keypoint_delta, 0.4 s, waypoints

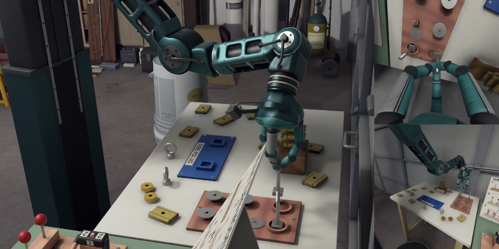R 165 530 948, 0 100 0, 48 0 88, 2, tips 0 -8 152, 8 5 152, -9 5 152. Base. Camera 647, -2 42 91, 100 5 0

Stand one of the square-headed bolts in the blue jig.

R467487590508499492493500506t500514492i482490488m519489487 B500500500
